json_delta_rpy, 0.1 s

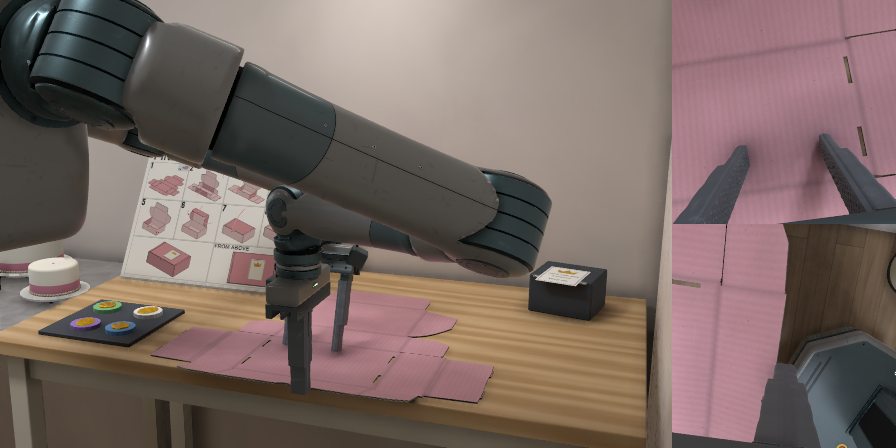R 420 -145 32, -1 -1 -100, -93 -38 1, 0. L 581 -13 18, -29 -12 -95, -38 93 0, 76. Base. Camera -368 -933 529, 72 66 -23, 67 -74 0

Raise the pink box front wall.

{"right": {"position": {"x": 5.9, "y": 2.2, "z": 8.3}}}
